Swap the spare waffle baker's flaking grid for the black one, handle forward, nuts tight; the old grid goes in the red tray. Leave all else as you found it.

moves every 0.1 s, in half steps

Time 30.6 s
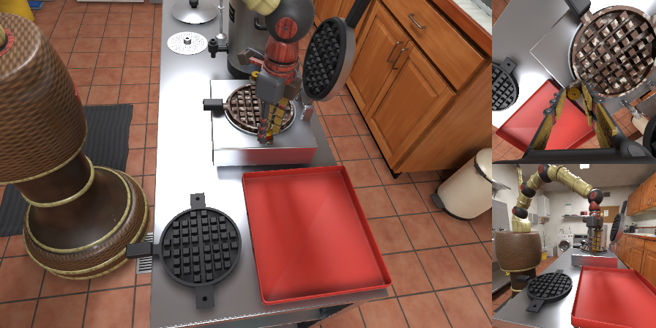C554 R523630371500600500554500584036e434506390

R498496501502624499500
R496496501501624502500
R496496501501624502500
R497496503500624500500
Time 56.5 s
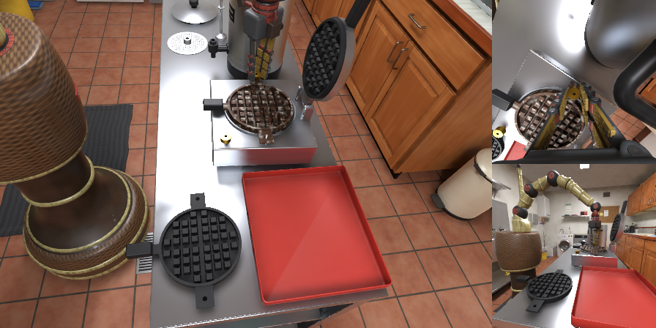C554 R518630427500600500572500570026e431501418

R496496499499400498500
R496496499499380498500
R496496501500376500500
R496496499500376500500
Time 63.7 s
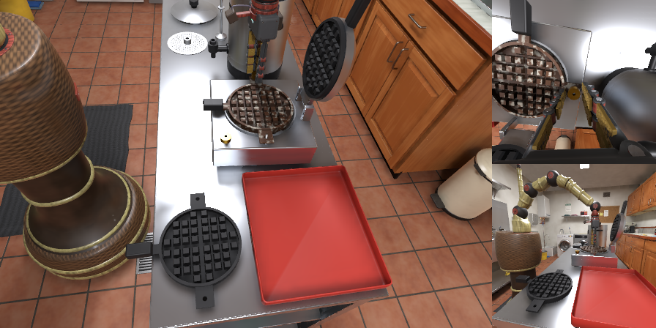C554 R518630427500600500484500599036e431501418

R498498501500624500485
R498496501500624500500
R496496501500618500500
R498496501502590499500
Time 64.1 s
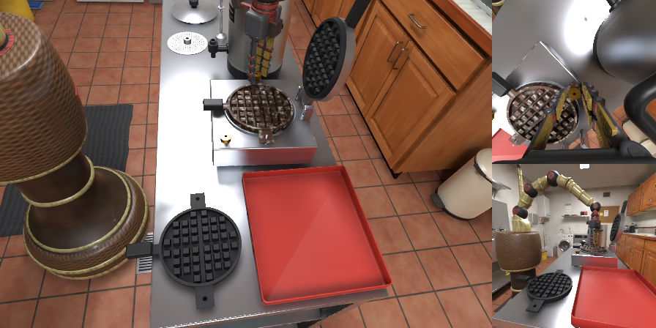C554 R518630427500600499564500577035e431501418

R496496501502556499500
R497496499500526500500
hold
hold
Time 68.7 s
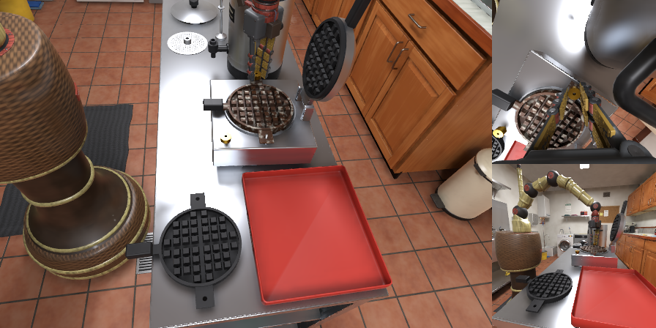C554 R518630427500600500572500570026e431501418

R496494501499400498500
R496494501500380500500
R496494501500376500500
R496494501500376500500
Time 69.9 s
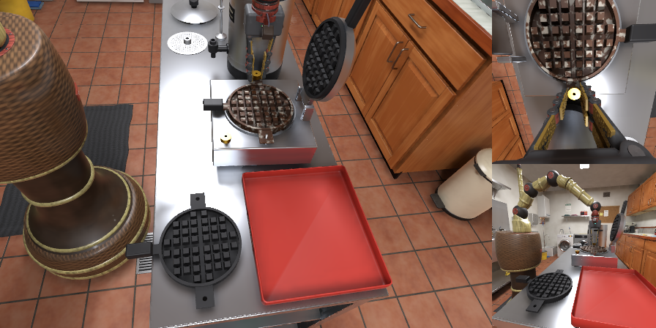C554 R518630427500600500401500489026e430501418

R496496499499376498510
R496496499499376498500
R496496499499384498500
R496496499499418498500
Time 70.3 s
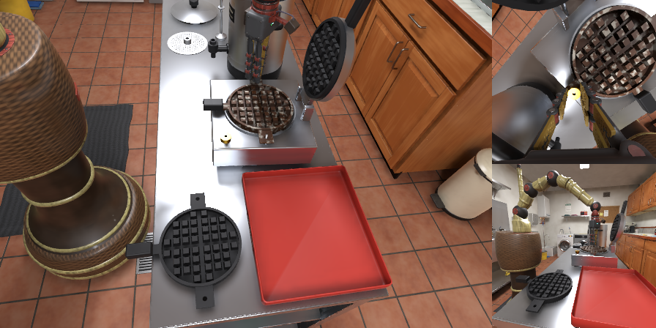C554 R518630427500600500455500411030e430501418

R497496499500458500500
R498496501500484500500
hold
hold
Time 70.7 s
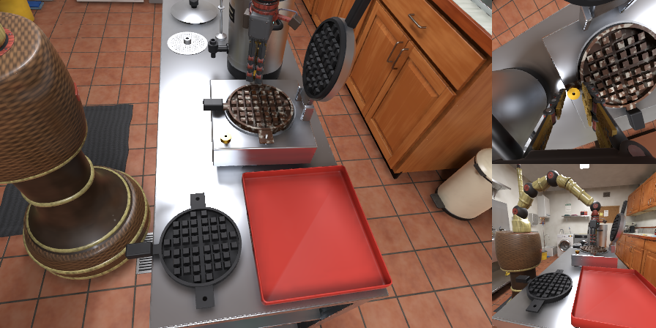C554 R518630427500600501473500404036e431501418

hold
R498496501500550500500
R498496501500600500500
R498496501500624500500
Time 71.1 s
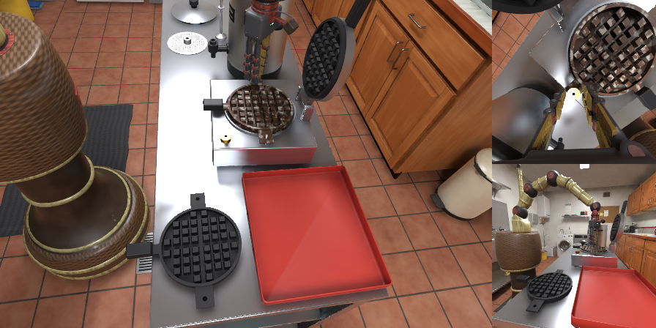C554 R518630427500600500433500425036e431501418

R498496501501624502500
R498496501501624502500
R497496499500624500500
R496496499500624500500
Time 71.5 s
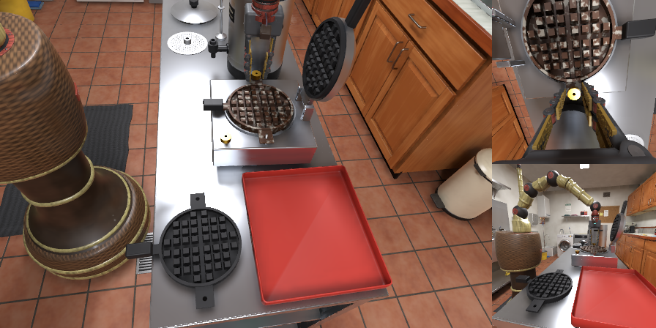C554 R518630427500600500400500506036e431501418

R496496501500624500500
R498496501501624502500
R498496501501624502500
R498496501500624500500
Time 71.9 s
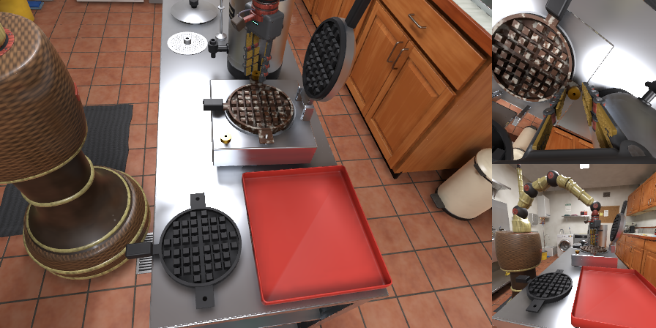C554 R518630427500600500443500582036e431501418

R496496501500622500500
R496496501502622499500
R498496501502624499485
R497496499501624502500
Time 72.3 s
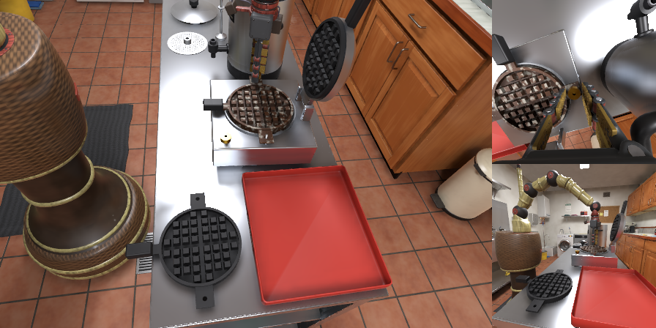C554 R518630427500600500528500596036e430501418

R498496501501618502500
R498498501500590500500
R496496501500554500500
R496496501500518500500
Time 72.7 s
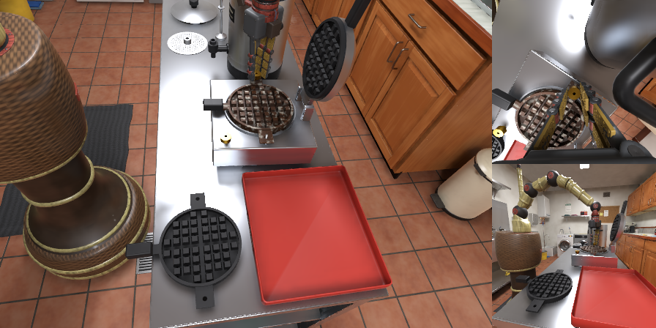C554 R518630427500600500575500566027e431501418

R496496501500486500500
R496496501499440498500
R496496501499400498500
R496496501500380500500
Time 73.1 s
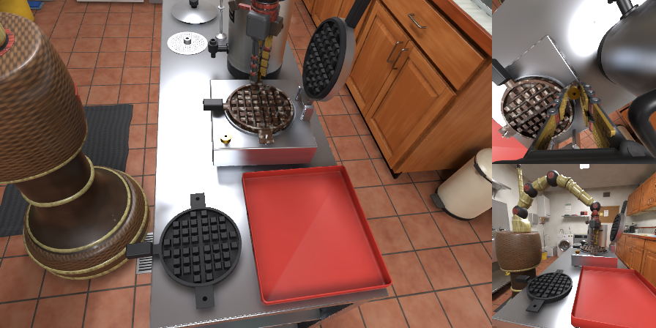C554 R518630427500600500533500594026e430501418

R496496501500376500500
R496496501500376500500
R496496499500376500500
R496496499499376498500
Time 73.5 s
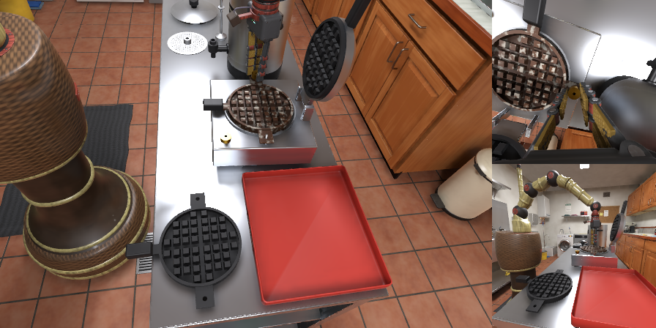C554 R518630427500600501447500585026e431501418

R496496499497376499500
R496496499497376499500
R496496499497376499500
R496496499497376499500
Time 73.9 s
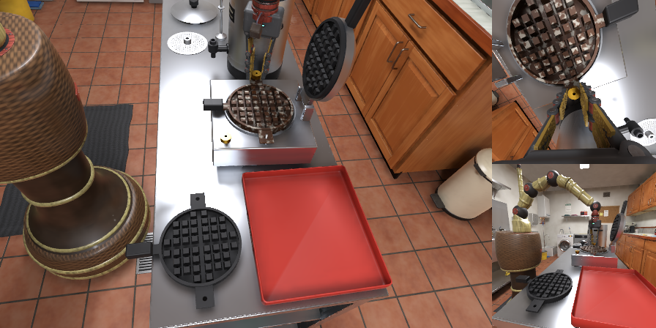C554 R518630427500600501403500522026e430501418

R496496499497376499500
R496496499499376498500
R496496499499376498510
R496496499499376498500
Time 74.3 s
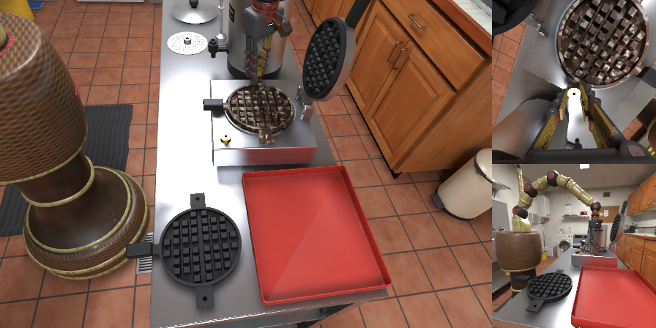C554 R518630427500600500429500429026e430501418

R496496499499384498500
R497496499499420498500
hold
R498496501500534500500
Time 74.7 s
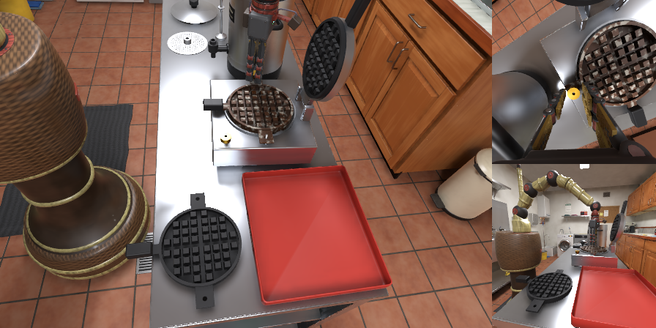C554 R518630427500600500466500406037e430501418

R498496501500590500500
R498496501500618500500
R498496501500624500500
R496496501501624502500
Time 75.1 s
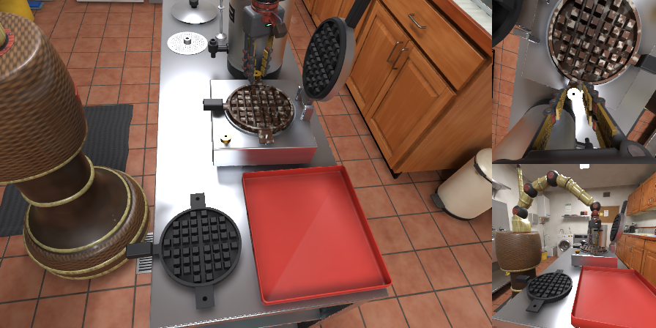C554 R518630427500600500407500462036e430501418

R498496501501624502500
R497496499500624500500
R497496499500624500500
R496496501500624500500
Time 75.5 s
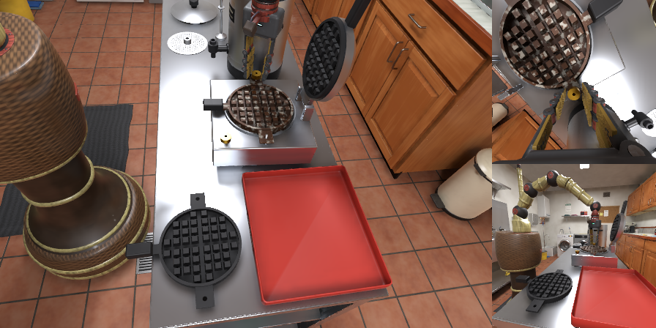C554 R518630427500600500413500549036e430501418

R498496501500624500500
R498498501502624499500
R498496501502624499500
R496496501501624502500
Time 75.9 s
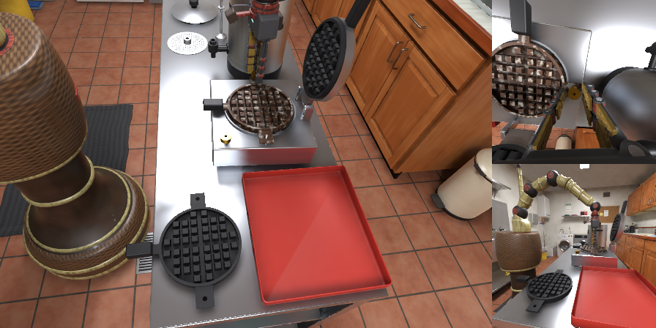C554 R518630427500600500484500599036e430501418

R496496501501622502485
R496498501500622500500
R498496501500618500500
R498496501502590499500
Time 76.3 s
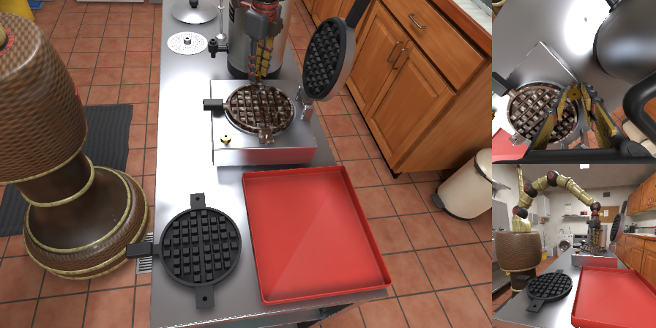C554 R518630427500600500564500577029e430501418

R498496501502556499500
R496496499500526500500
hold
hold
hold
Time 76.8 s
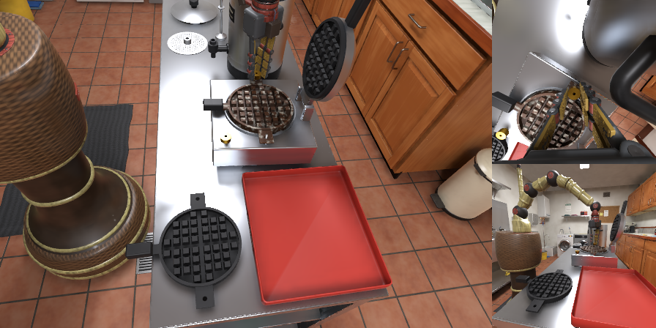C554 R518630427500600500576500565026e430501418

hold
R496496501500450500500
R496496501500400500500
R496496501500378500500
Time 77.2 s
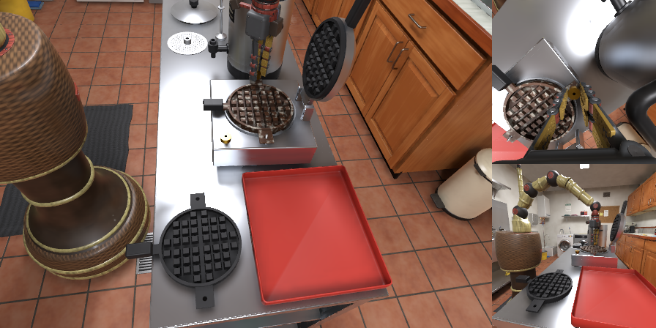C554 R518630427500600500540500592026e430501418

R496496499499376498500
R496496499499376498500
R496496499497376499500
R496496499497376499500
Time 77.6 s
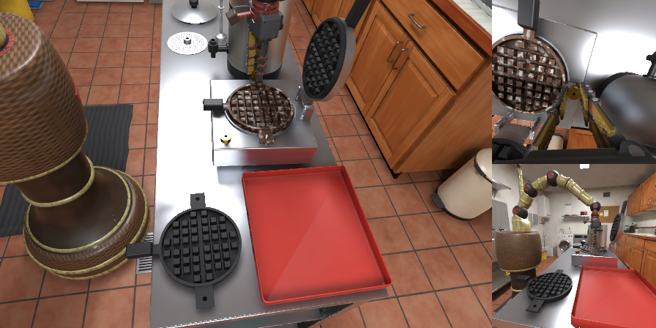C554 R518630427500600500453500588026e430501418

R496496499497376499500
R496496499497376499500
R496496499497376499500
R496496499497376499500
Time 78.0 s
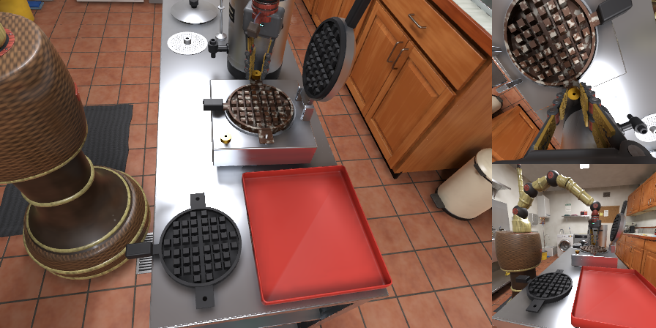C554 R518630427500600501402500518026e430501418

R496496499497376499500
R496496499499376498500
R496496499499376498510
R496496499499376498500
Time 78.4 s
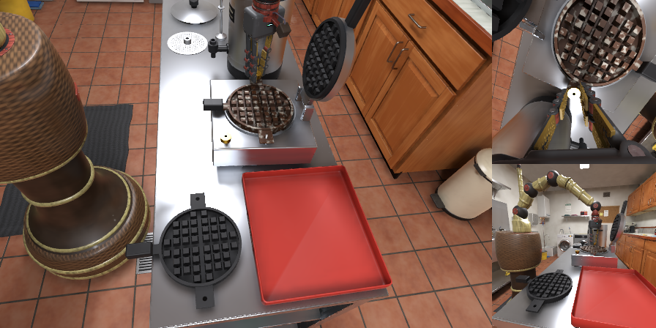C554 R518630427499600500424500435026e430501418

R496496499499382498500
R496496499499410498500
R496496499499452498500
R498496501499524498500
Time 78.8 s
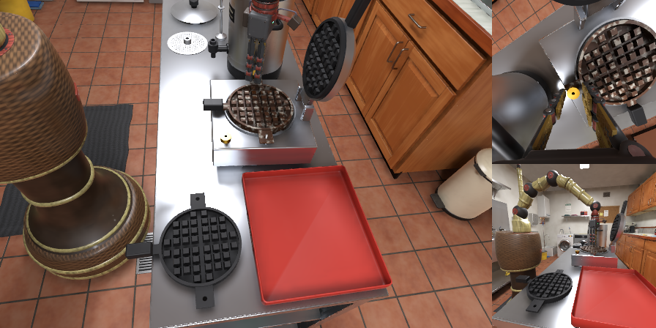C554 R517629427500600500466500406036e430501418

R499496503500588500500
R498496501500618500500
R498496501500624500500
R498496501502624499500
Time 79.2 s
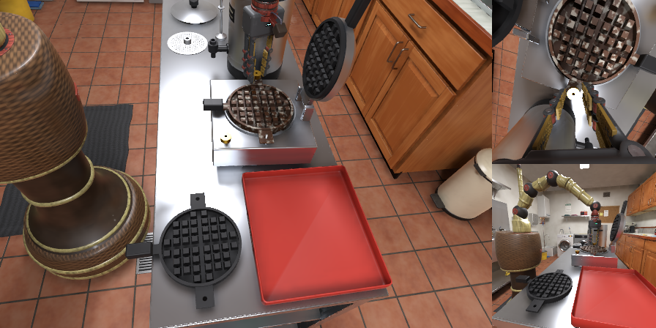C554 R518630427500600500407500462036e430501418

R498496501503624501500
R497496499501624502500
R498498501501624502500
R498498501500624500500
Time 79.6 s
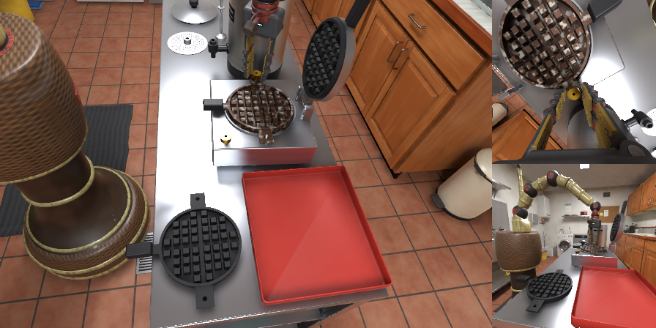C554 R518630427500600500413500549036e430501418

R498496501500624500500
R496494501500622500500
R496496501500622500500
R498496501501624502500
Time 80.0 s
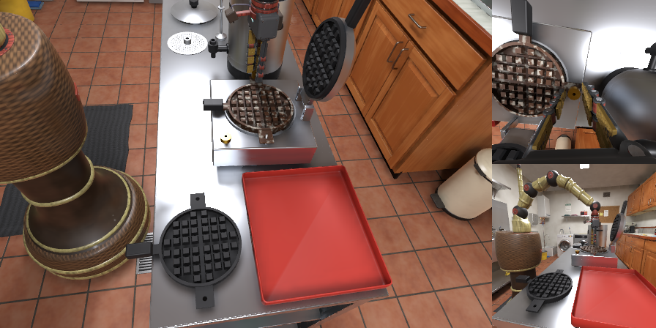C554 R518630427500600500484500599036e430501418

R498496501503624501481
R498496501500624500500
R496498499500618500500
R496496501500590500500
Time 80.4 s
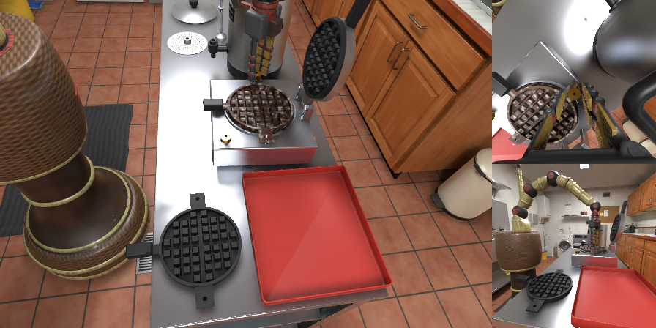C554 R518630427500600500564500577034e430501418

R496496501502548499500
R498496501500480500500
R497496499500422500500
R498496501499394498500
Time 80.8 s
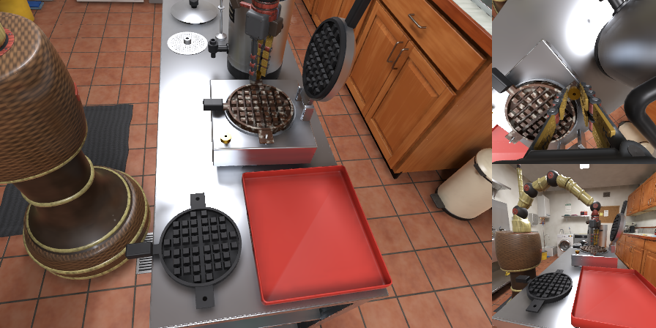C554 R518630427500600500544500590026e430501418

R498496501499388498500
R498496501499388498500
R498496501500388500500
R498496501499388498500
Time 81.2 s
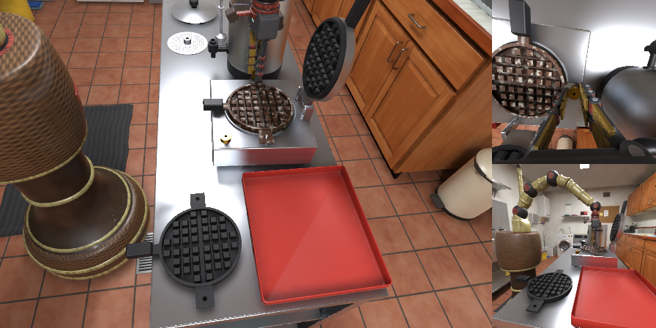C554 R518630427500600500465500594026e430501418

R496496501499388498500
R496496501499388498500
R496496501497388499500
R496494501497388499500
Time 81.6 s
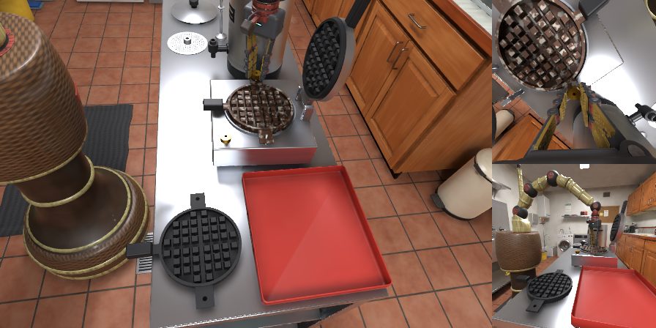C554 R518630427500600501412499548026e430501418

R496494501499388498500
R496492501499390498500
R496492499499390498500
R496494501500388500500
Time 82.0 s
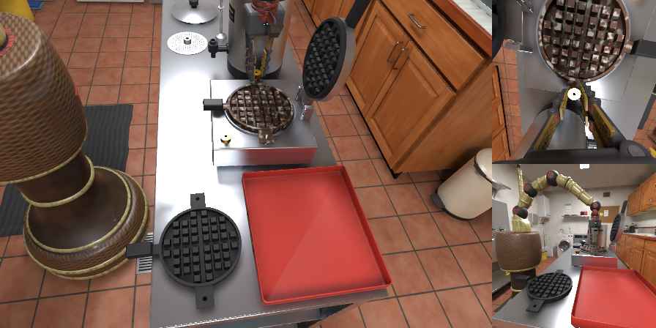C554 R518629427500600500405500470026e430500418

R496494501500396500500
R496494501500434500500
R496494501499474498500
Re518500505
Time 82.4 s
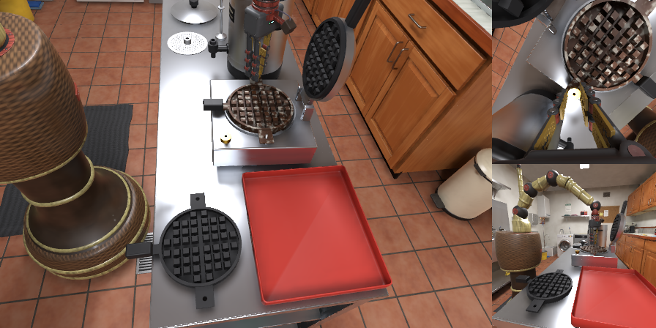C554 R518629427500600500431500428026e430500418

hold
hold
R496488499500506500500
R496478499500510500500
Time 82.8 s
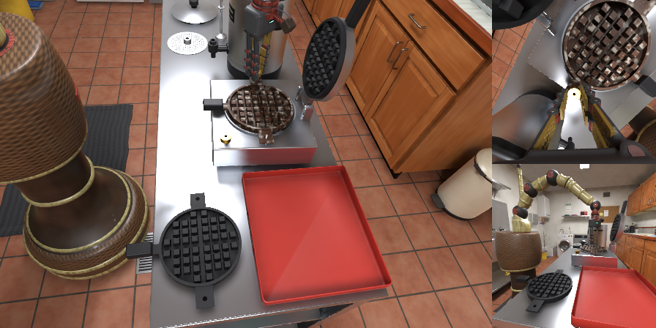C554 R518628427500600500429500430026e430500418

R496468499500516500500
R494466500500522500500
R472474496500526500500
R445484492501530502500
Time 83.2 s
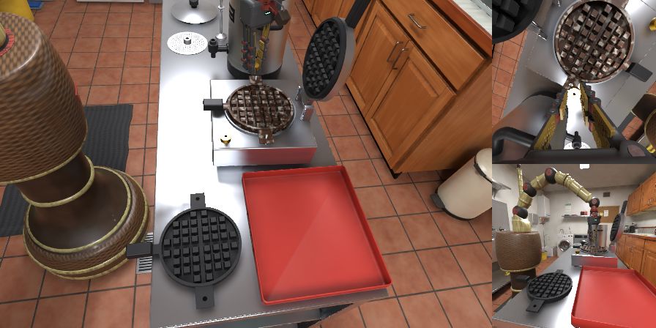C554 R514623426500600500419500442026e427496417

R419492490500538500500
R408500487500546500500
R410516488499548503500
R427530489499544503500
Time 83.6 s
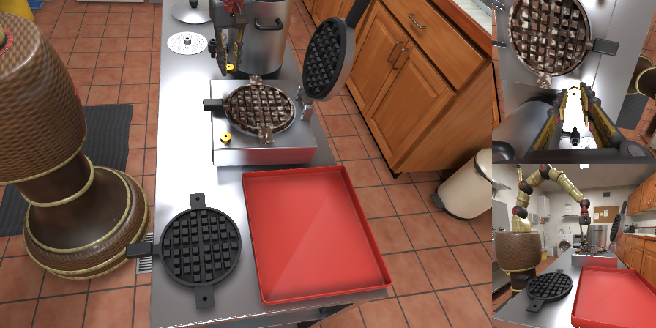C554 R496624423501600500404501471026e417487416

R458544494501530502500
R485546498501514502500
R497536499
R500522500500502500513
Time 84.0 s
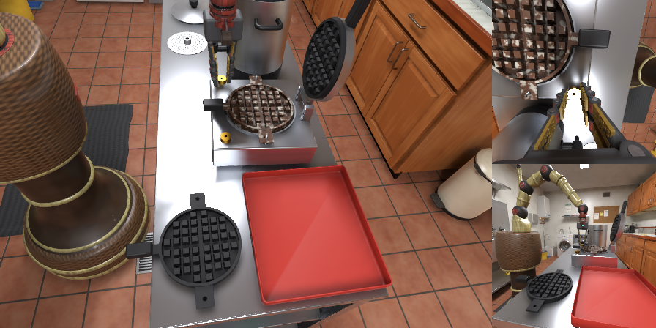C554 R493634423499600500402499481026e419490416

R497506499
hold
hold
hold
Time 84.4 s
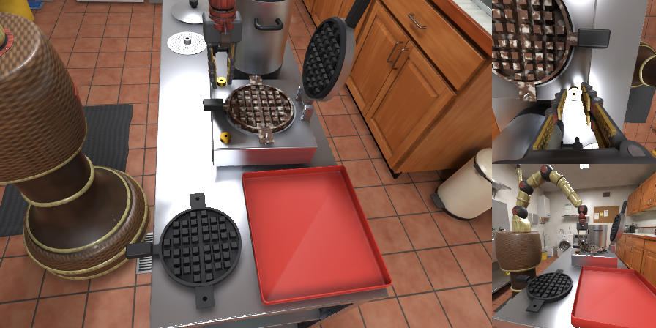C554 R493634423500600500402500482032e419490416

hold
hold
hold
R496484501
R496472501
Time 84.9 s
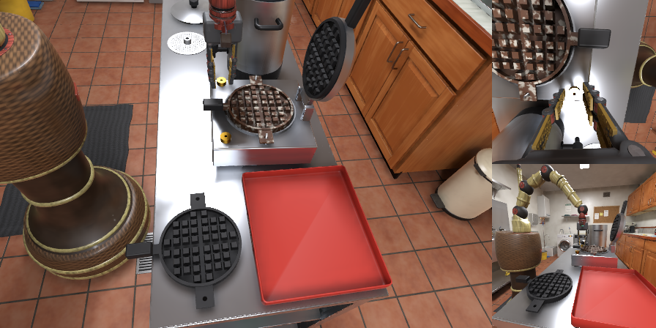C554 R493634423499600500402500482039e419490416

R498462501499502498500
R497458497500504500529
R496452487500504500500
R492452467500504500500
